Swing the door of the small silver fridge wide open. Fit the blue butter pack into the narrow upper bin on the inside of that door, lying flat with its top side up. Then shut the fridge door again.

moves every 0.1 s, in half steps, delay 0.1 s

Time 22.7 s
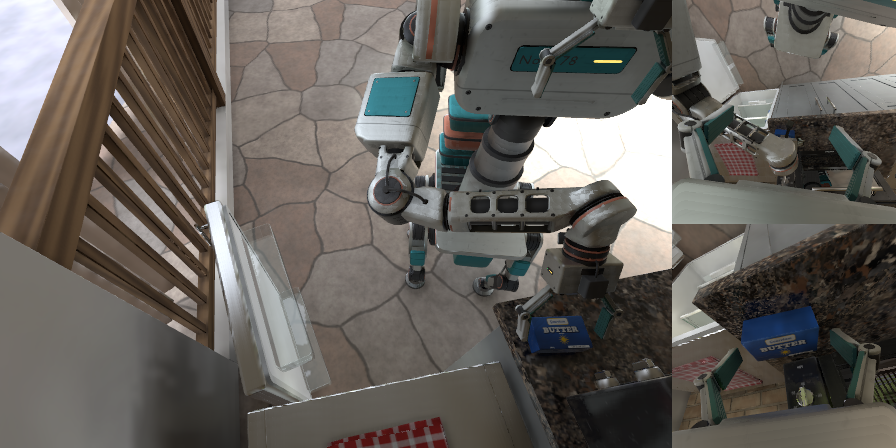C559 R598678288501584446600500501135e521647351 L597601366495599487599503485144e679553347

hold
R500504500500500500460
hold
hold
R500500500
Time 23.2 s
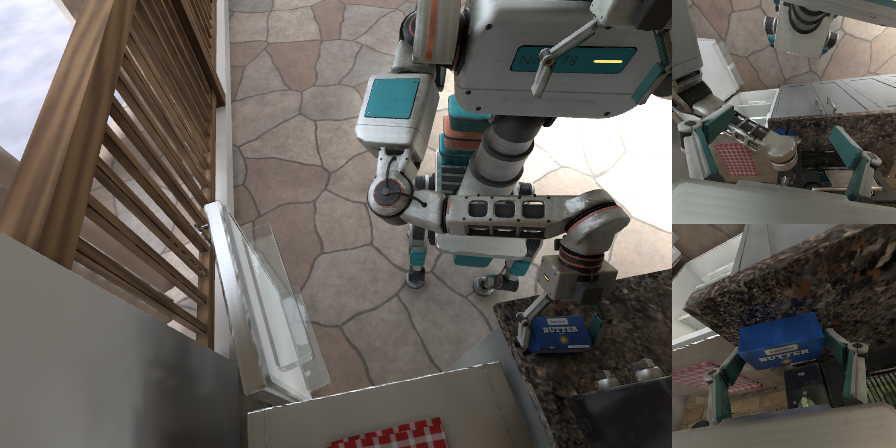C559 R597681287501584446600500501107e521649352 L597601366495599487599503485144e679553347

hold
hold
hold
hold
R497464510
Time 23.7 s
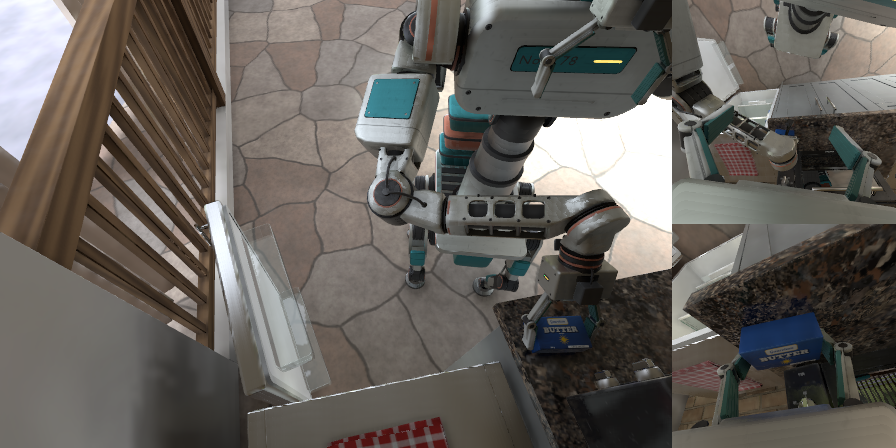C559 R597681287501584446600500501097e521649352 L597601366495599487599503485144e679553347

R489434522499502502500
R459420530502510501500
R424432534503518500500
R389462531506524499500e420470516
R367486528505530496500
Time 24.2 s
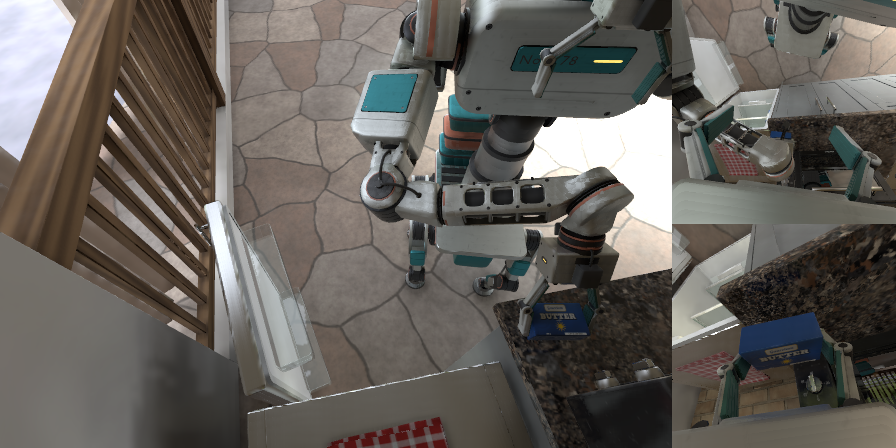C559 R591671291498584446600500496097e518643351 L598601366495599487599503485144e679553347

R355504527507532497500
R353514527507534497500
R353522527507534497500e398498553
R353530527507534497500
R356540529506534499500
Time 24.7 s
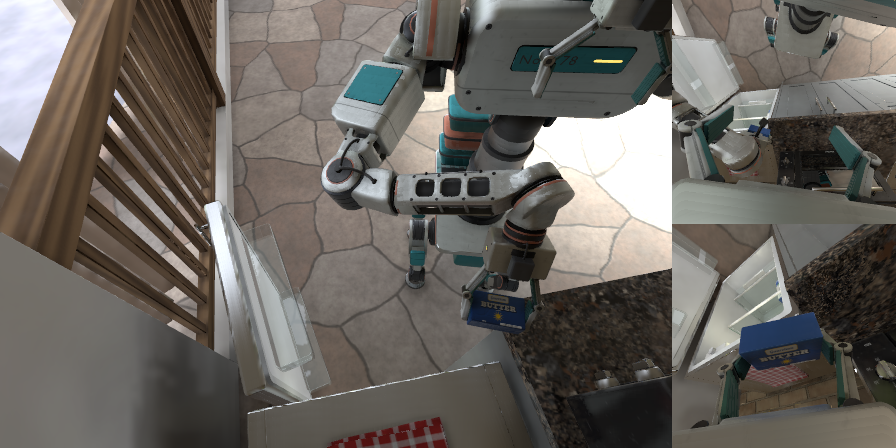C559 R564672297489586451597498475097e498641359 L597601366495599487599503485144e679553347

R359548529506534499500
R363556530506534499500
R367562528506534499500e430524573
R367568528504534501500
R370570527504534501500
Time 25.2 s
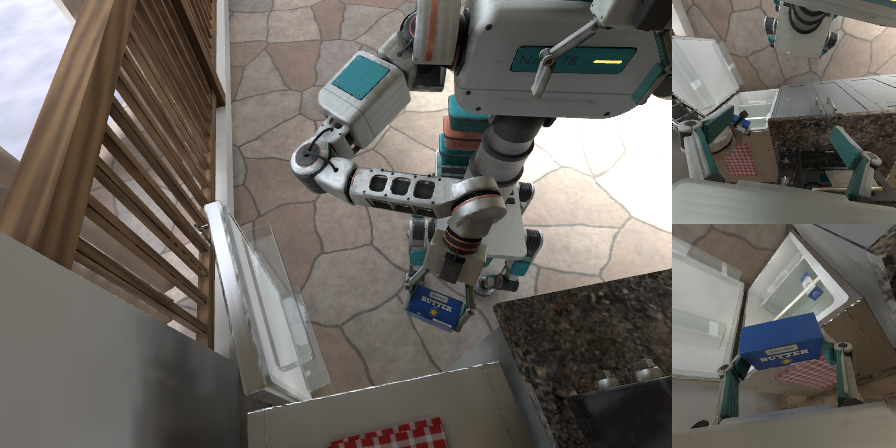C559 R537682302480588457589498454097e481643372 L597601366495599487599503484144e679553347

R368568526503534502500
R367564528503532502500
R365562526503532502500
R364560528502532504500
R363556527500532503500
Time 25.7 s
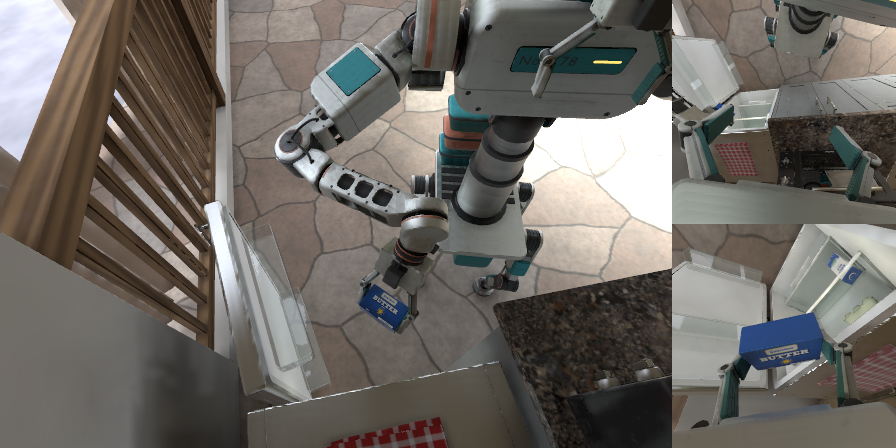C559 R511696307471589465576500435097e470647387 L597601366495599487599503485144e679553347

R361552526499532504500
R359548525499532504500
R359548525498532506500
R359546525498532506500
R359546525495530507500
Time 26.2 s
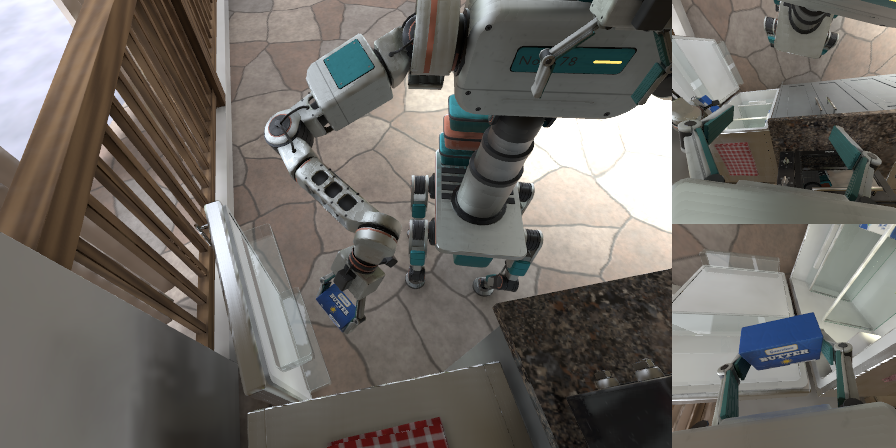C559 R484706312461588472561501420097e463647400 L597601366495599487599503485144e679553347

R359544525495530507500
R359544525494530508500
R359542525494530508500
R366542525494528508500
R401528518495522507500
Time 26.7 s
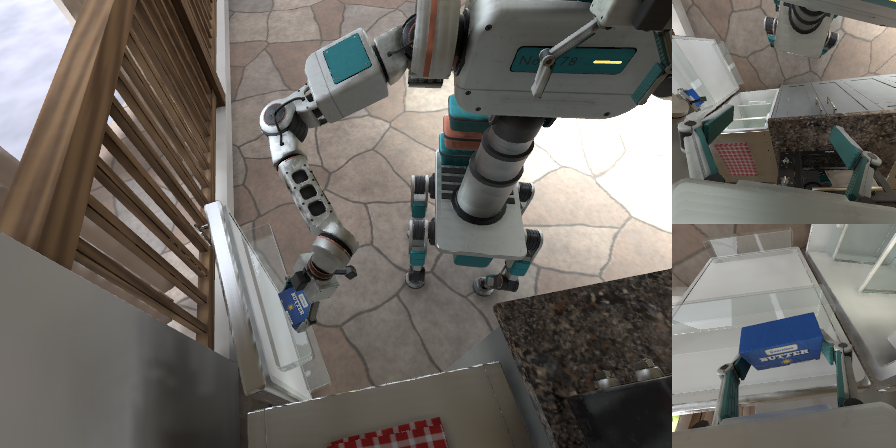C559 R456715317452585478543501410097e459646409 L597601366495599487599503485144e679553347

R443516511498512503500
hold
hold
hold
hold
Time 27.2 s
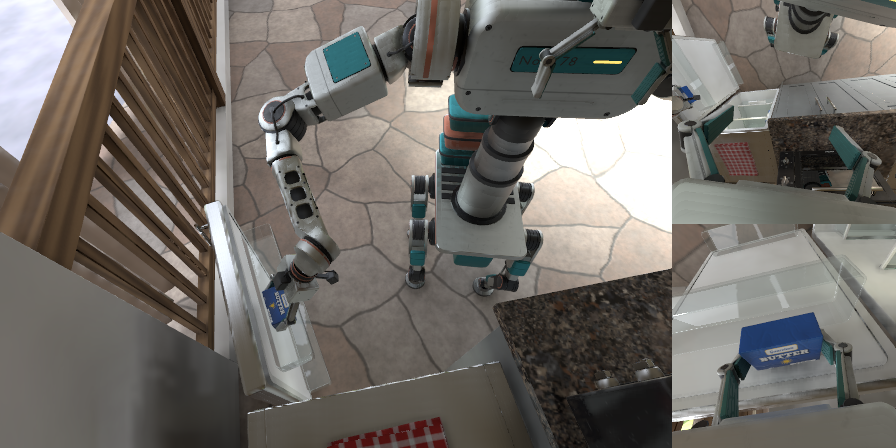C559 R446718319449584481536500407097e459646411 L597601366495599487599503485144e679553347

R496524499
R491548496
R490572497
R492580497
R497582498
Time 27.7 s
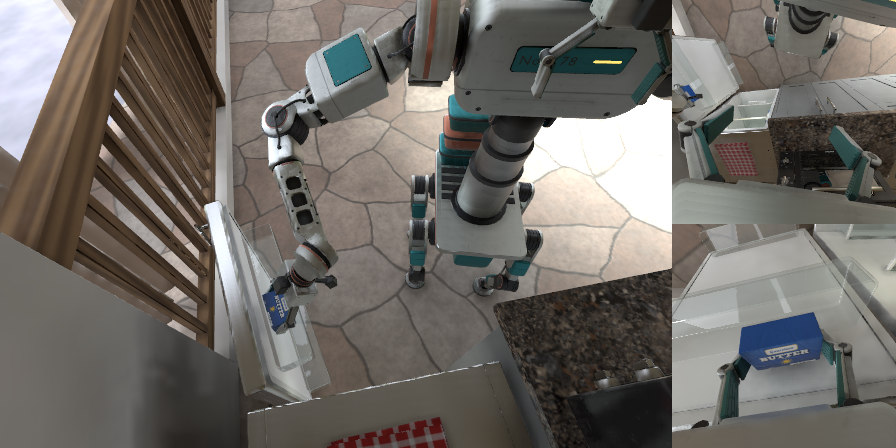C559 R445725318449584481536501407097e460648410 L597601366495599487599503485144e679553347

R500582500
R500582500e519530487
R500578500e518528488
R502556501e514518490
R502532501
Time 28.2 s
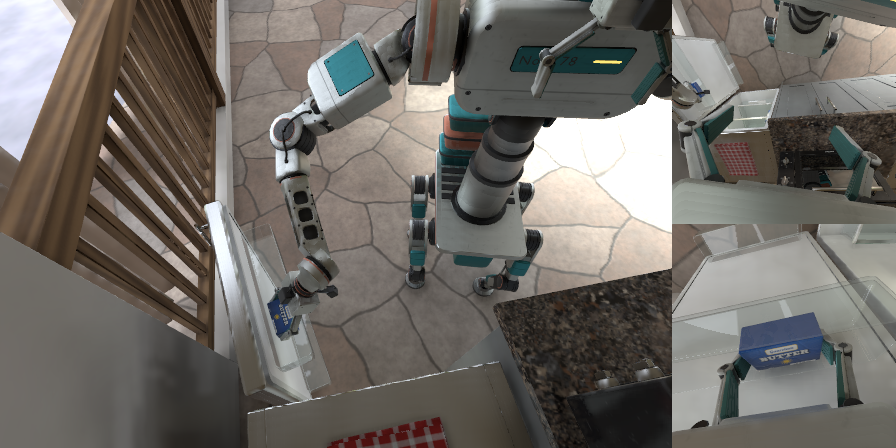C559 R445743318449584481536501407097e464656407 L597601366495599487599503485144e679553347

hold
hold
hold
hold
hold
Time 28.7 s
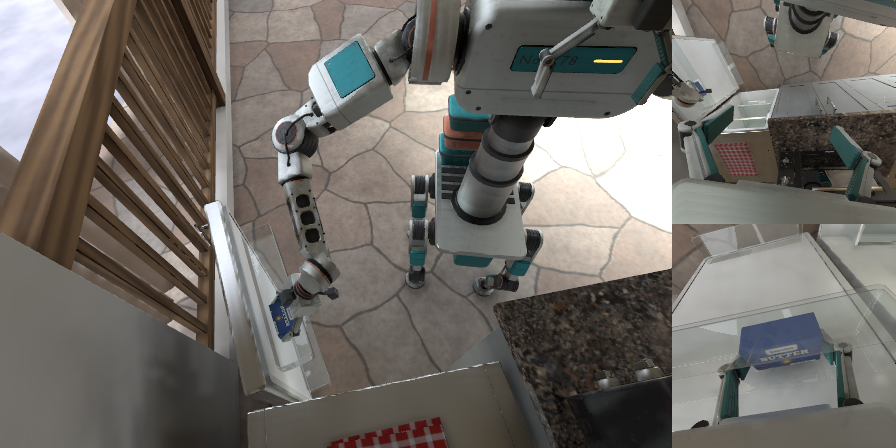C559 R445744318449584481536500407097e465656407 L597601366495599487599503485144e679553347

R500502500
R500504500
R500508500
R500508500
R502508501
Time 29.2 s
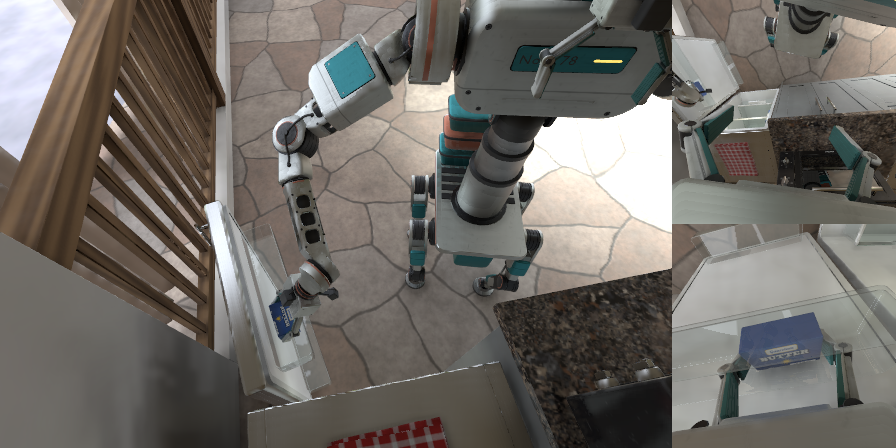C559 R445745318449584481536500407097e465656407 L597601366495599487599503485144e679553347

R502508501
R502508501
R502510501
R500500500
R500498500
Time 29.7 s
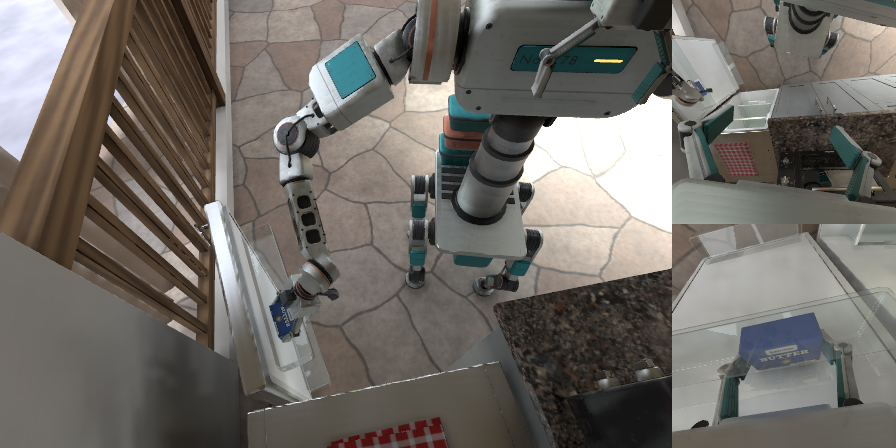C559 R445746318449584480536500407097e465657407 L597601366495599487599503485144e679553347

hold
hold
hold
hold
R500500500500500500519
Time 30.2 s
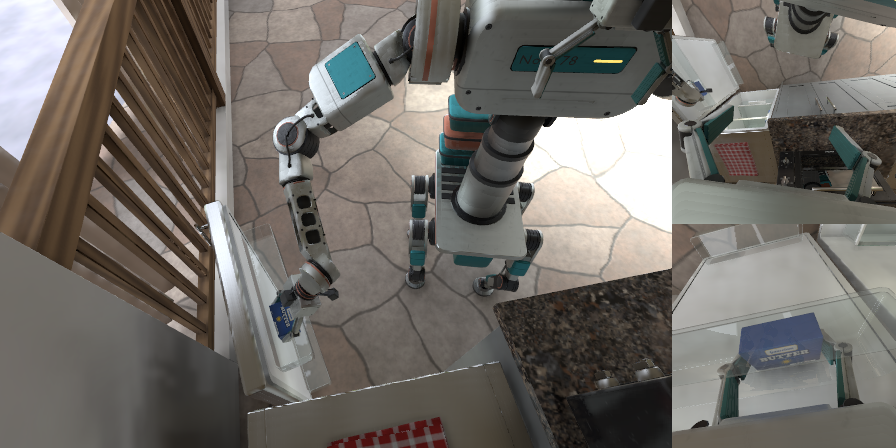C559 R445746318449584480536500407097e465657407 L597601366495599487599503485144e679553347

hold
hold
hold
hold
R503478502
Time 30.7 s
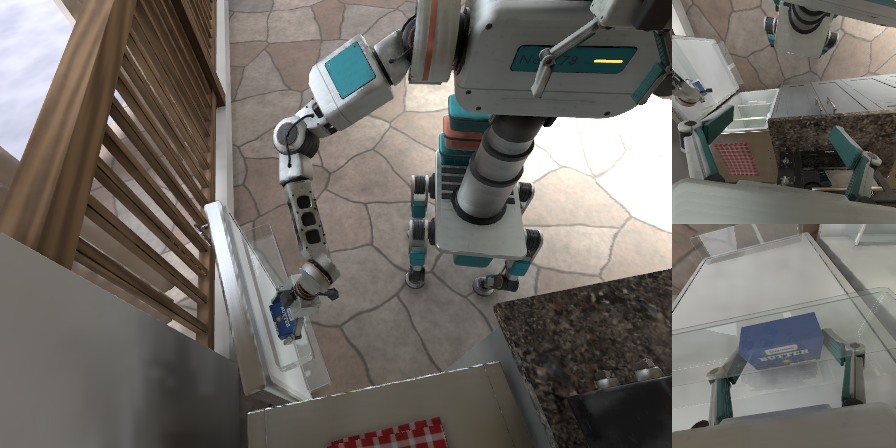C559 R445746318449584480536500407116e465657407 L597601366495599487599503485144e679553347

R508444503
R510414503500498500500
R509396504
R512392504
R511392505
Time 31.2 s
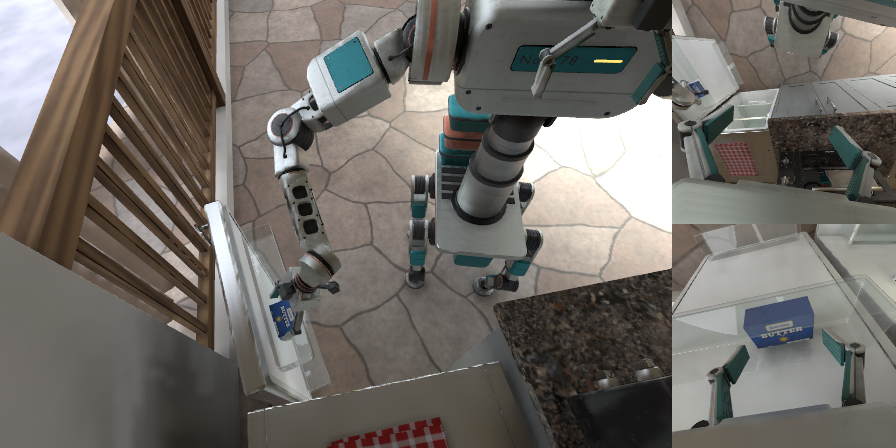C559 R446734319449584480537500407117e462653409 L597601366495599487599503485144e679553347

R509416504
R506448502
hold
hold
hold
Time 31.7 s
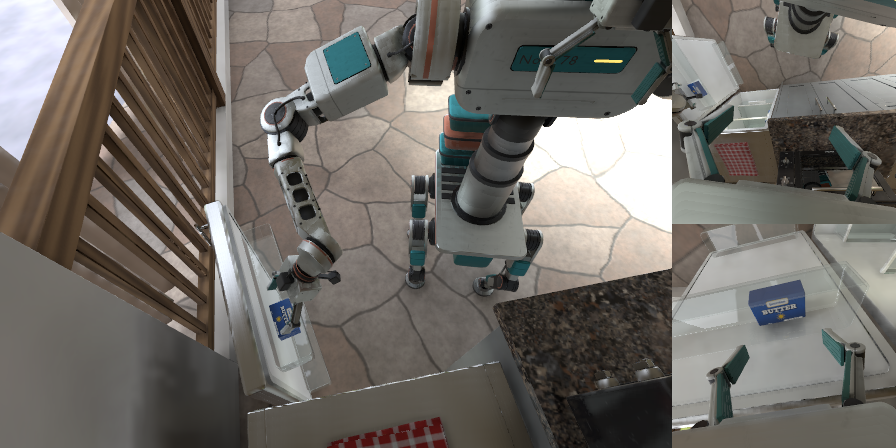C559 R448721319449584480537500407116e459647412 L597601366495599487599503485144e679553347

hold
R501454506501498491460
R500410510503498482460
R490370515503496472460
R477362518503496468460
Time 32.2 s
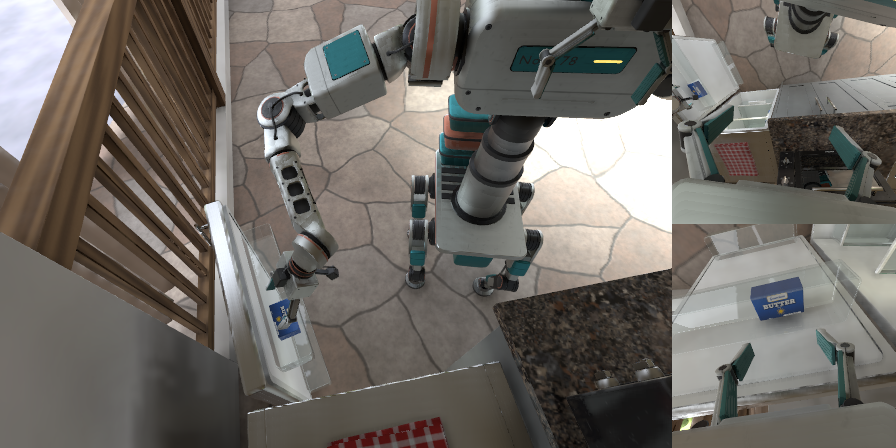C559 R448713320454586480538499407088e458644413 L597601366495599487599503485144e679553347

R443376518502494467460
R411400515502494470460
R382430504500496473460
R368456492501498478479
R361480474500498486500e510500455
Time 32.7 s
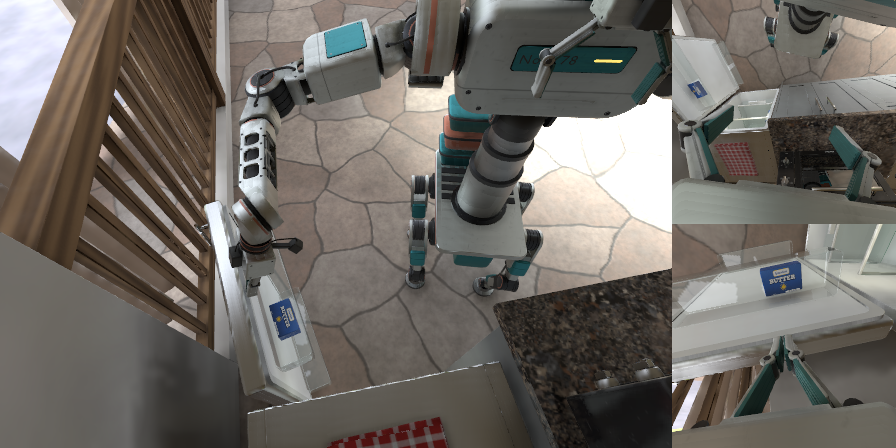C559 R434693322473594480540492409000e453632420 L597601366495599487599503485144e679553347

R362502460e520512428
R369530456
R387560458
R425596471
R465618487
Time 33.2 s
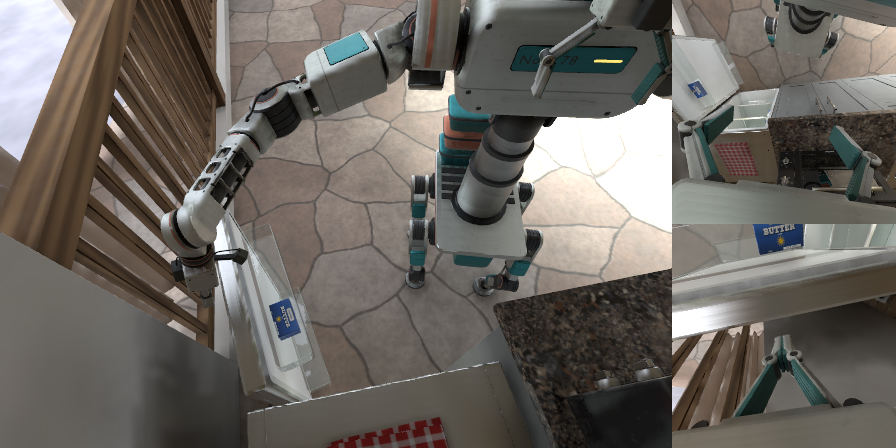C559 R409696315479596480540490409000e457634407 L597601366495599487599503484144e679553347

R510606507499502502500
R545576523
R576540535498504496500
R599518544500506490500
R617508547499508484500
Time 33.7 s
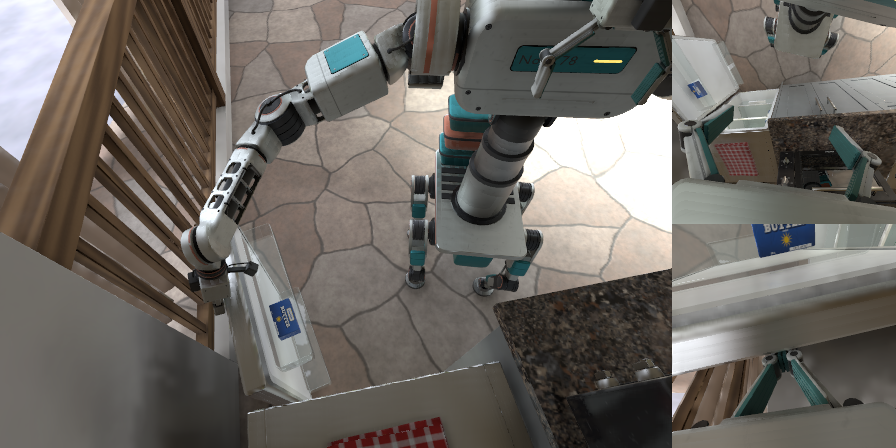C559 R412711317478595480538489408000e458641407 L597601365495599487599503485144e679553347

R637506546501508481500
R641506537501508481500
R640504524502508480500
R639502509501510478500
R641500495501510478500
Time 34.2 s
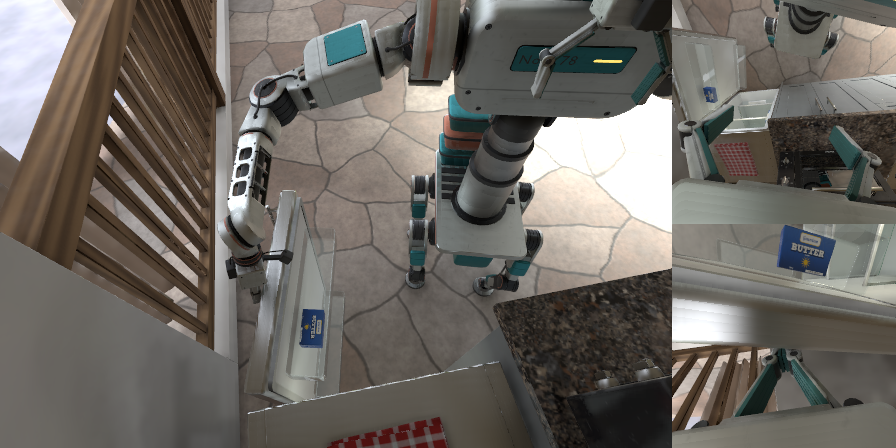C559 R440712324491598481531485406000e454637420 L597601366495599487599503485144e679553347

R642498481501510478500
R638500469502510480500
R636500455504510478500
R632500442504510478500
R626498428502510477500
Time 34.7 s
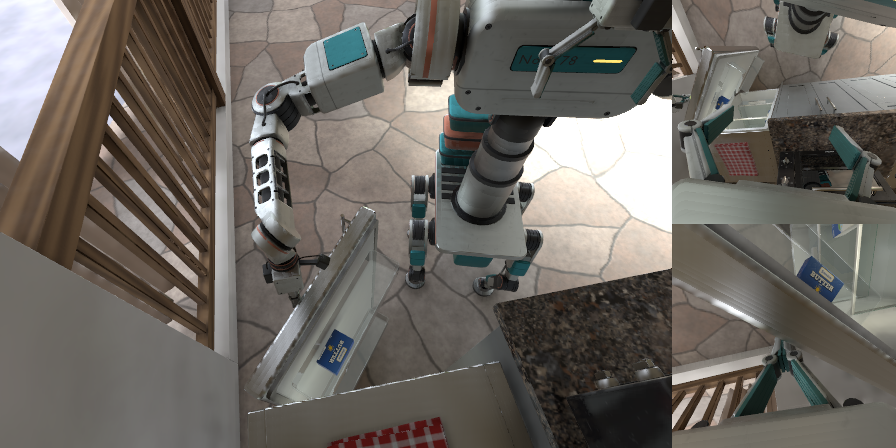C559 R463713320501598482522483404000e456640416 L597601366495599487599503485144e679553347

R619498416502510477500
R608498405502510477500
R598498398502508480500
R582498403501508481500
R562498414500506486500
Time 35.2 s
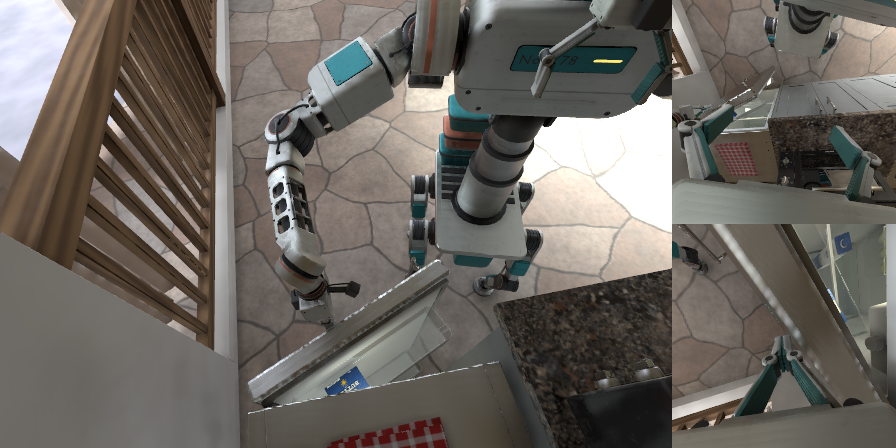C559 R486713302515598484512482402000e466648396 L597601366495599487599503485144e679553347

R543498430501506488500
R528498444501504491500
R520500455500504493500
R516500464499504494500
R510500475
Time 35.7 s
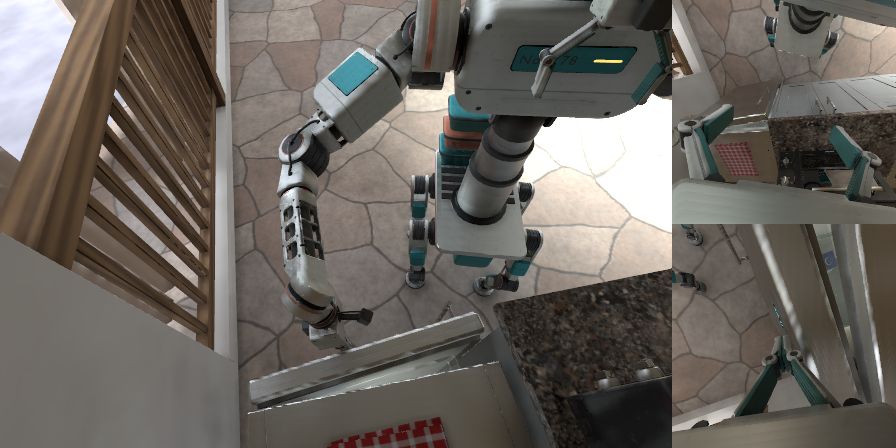C559 R492713291521596485508483402000e473649385 L597601366495599487599503485144e679553347

hold
hold
R501498498500500500500
hold
R500500500
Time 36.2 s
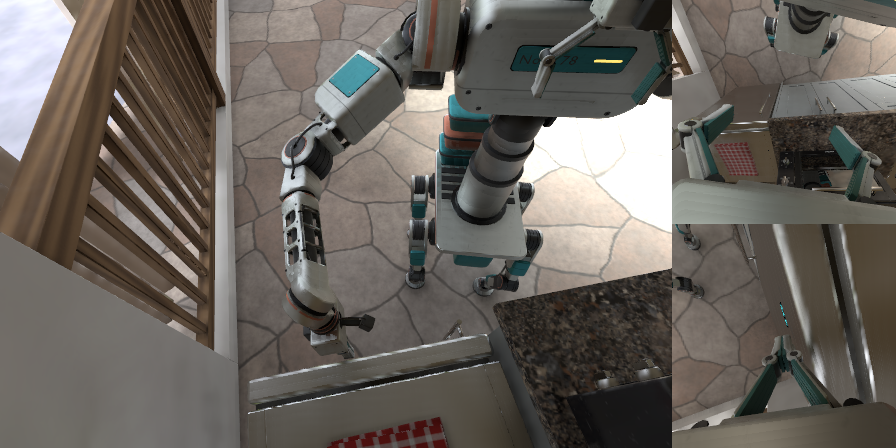C559 R493712289522596484507482402000e474649384 L597601366495599487599503485144e679553347

R498498506500500500540
R494480540500500500540
R486458578500500500540
R479434608498502499540
R478420620501500498540
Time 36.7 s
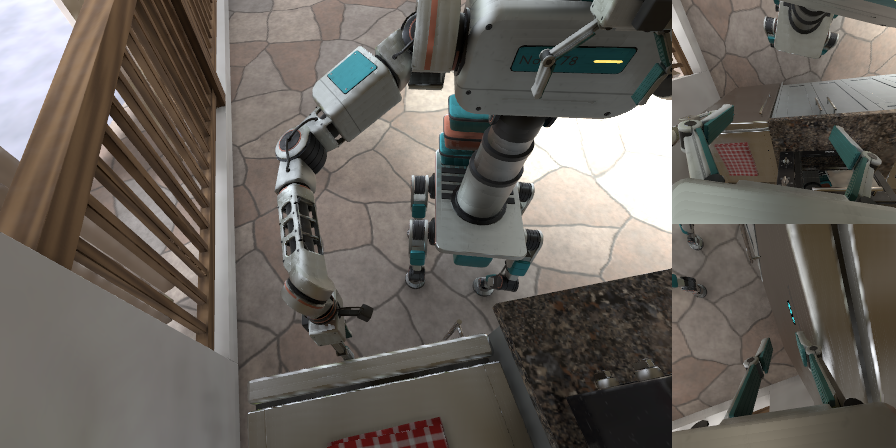C559 R492709295522596484507482402045e471648388 L597601365495599487599503485144e679553347

R479412622501500498540
R482414615503500500540
R485436586
hold
R498486520502498497500
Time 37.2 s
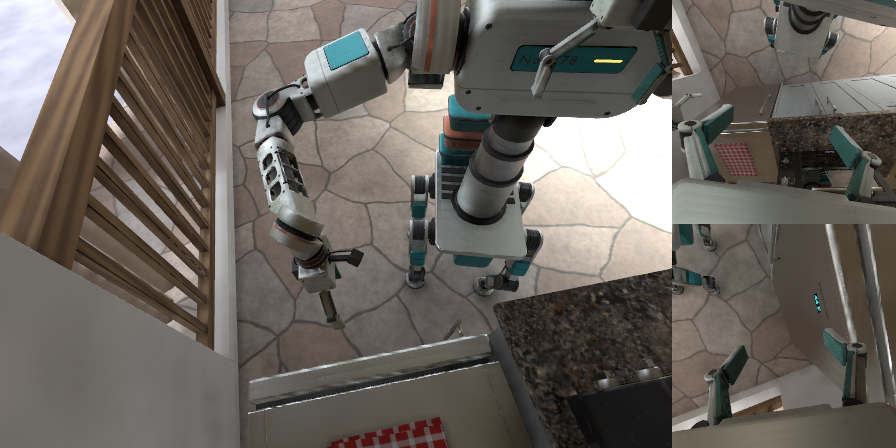C559 R488693317521596483506481402120e457637410 L597601366495599487599503485144e679553347

hold
hold
hold
hold
hold
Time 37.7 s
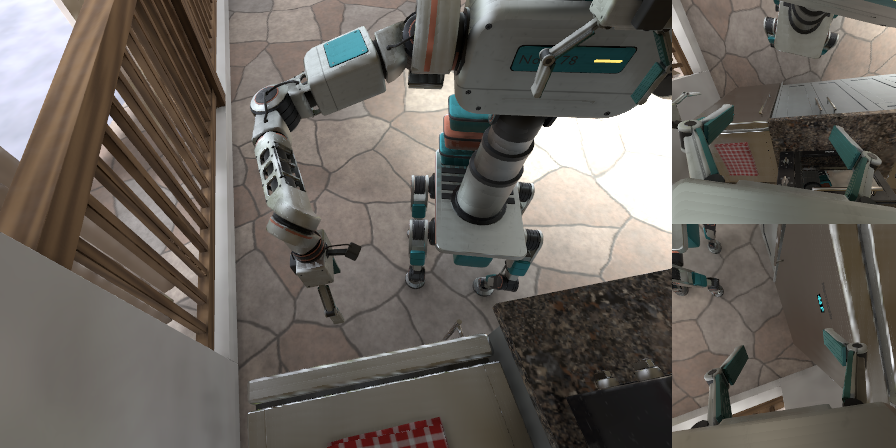C559 R488693318523596484507482402120e456637411 L597601366495599487599503484144e679553347

R500500500
hold
hold
hold
hold
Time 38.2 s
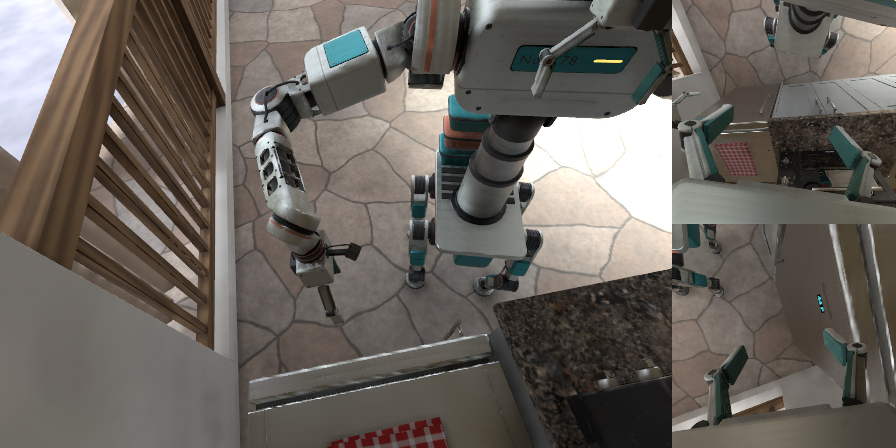C559 R488693318523596484507482402120e456637411 L597601366495599487599503485144e679553347

hold
hold
hold
hold
hold
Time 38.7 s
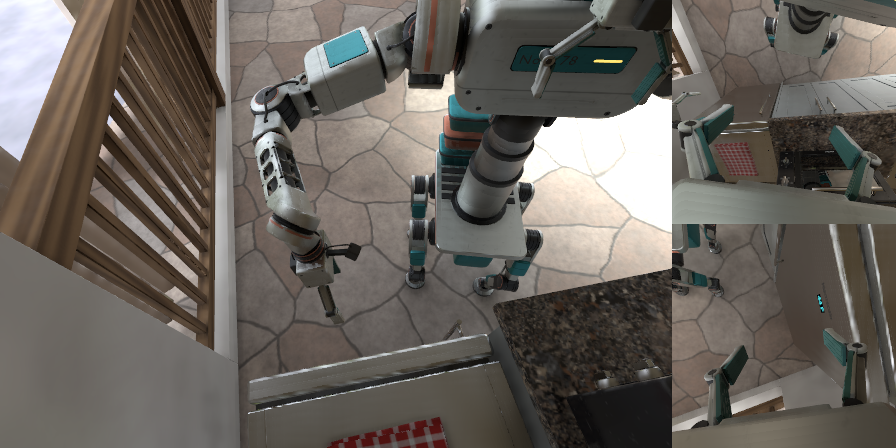C559 R488693318523596484507482402120e456637411 L597601366495599487599503485144e679553347

done
